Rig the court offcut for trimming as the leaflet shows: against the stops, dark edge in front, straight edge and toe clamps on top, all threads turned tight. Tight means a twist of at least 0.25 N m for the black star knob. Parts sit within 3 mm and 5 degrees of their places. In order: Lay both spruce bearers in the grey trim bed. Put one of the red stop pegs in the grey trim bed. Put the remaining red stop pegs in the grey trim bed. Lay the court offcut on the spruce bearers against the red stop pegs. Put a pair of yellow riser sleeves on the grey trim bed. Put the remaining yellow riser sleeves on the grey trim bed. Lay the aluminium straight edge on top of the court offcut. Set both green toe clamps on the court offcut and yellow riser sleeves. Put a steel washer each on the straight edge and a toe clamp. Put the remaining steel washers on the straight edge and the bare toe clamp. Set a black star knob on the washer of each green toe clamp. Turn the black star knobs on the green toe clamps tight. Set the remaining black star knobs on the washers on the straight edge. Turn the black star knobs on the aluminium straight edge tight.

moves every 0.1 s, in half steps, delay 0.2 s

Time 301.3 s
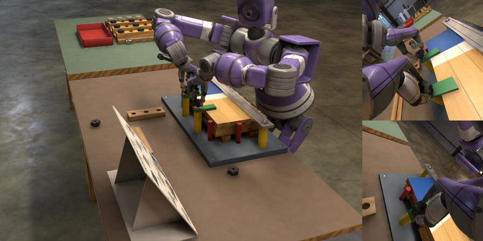C527 R508670657500600500553500585017t514524624i515567625m506545563r490543556e482608702 L519671621500600500547500412016t515475624i515432625m506455563r490457556e580618546

R500500500500538500500t504528491i505473490 L501500502500538500500t503474491i501526490m500500499
R500500500500526500500t501509498i501491498 L500500500500524500500t501491498i501509498m500501500r499500500
Rt501499500i498500500 Lt500501500i501499500m500501501r500501501
Rt502498500i498501500 Li502498500
Rt501498500i499502500 Lt500501500
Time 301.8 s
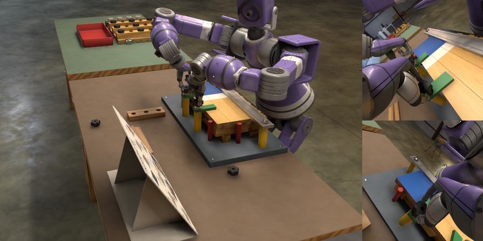C527 R508670657500600500577500564016t512525624i517568625m506545563r490543556e482609708 L519671621500600500517500401015t514474624i515433625m506455563r490457556e575622548

Rt501498500i499502500 Lt500501499i502498500
Rt501495500i499506500m500500502r500499501 Lt500506500i501494501m500500502r500500501
Rt502491500i500510499m500499505r500499505 Lt500511500i500489500m500501505r500501505
Rt501493500i500509499m500500506r500498506 Lt501510500i498490500m500501507r500501505
Rt501496500i501505500m500500506r500498506 Lt501505501i498496500m500500506r500501506
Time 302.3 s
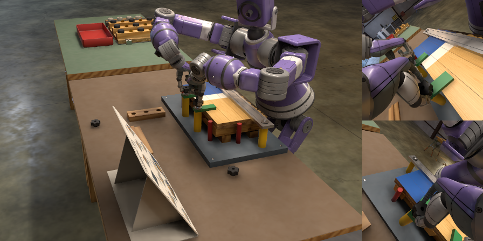C527 R508670657500600500577500564024t514519624i514573626m506544565r490542557e482609708 L519671621500600500517500401023t514479624i518427626m506456565r490458557e575622548

Ri500501500m500500506r500499505 Lt501501500m500500505r500501505
hold
R499498498i500499500 L500500497t500499500i499501500
R491496491r500500501 L502496489m500500501
R486494483500498500500 L505492479
